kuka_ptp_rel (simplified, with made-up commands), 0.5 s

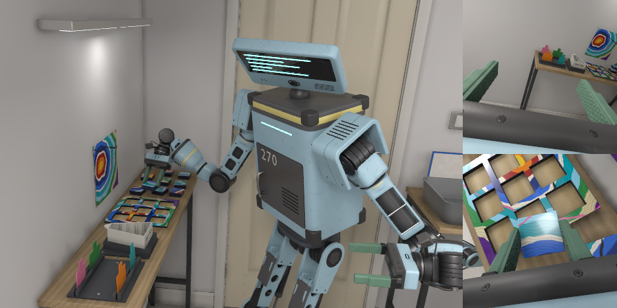R joints 20 19 51 102 48 -115 113, 353 -516 88, 48 38 -79, 62 -79 0, 54. L joints -24 27 68 111 128 -83 117, 230 506 258, 77 -63 -7, -63 -78 5, 110. Torso joints 508. Base. Camera 919 1077 782, -49 -82 -31, -87 50 5

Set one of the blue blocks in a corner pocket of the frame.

R: PTP_REL {A1 -4.12, A2 9.83, A3 -13.19, A4 -5.05, A5 15.98, A6 2.38, A7 -4.68}
R: GRIP(43.7)
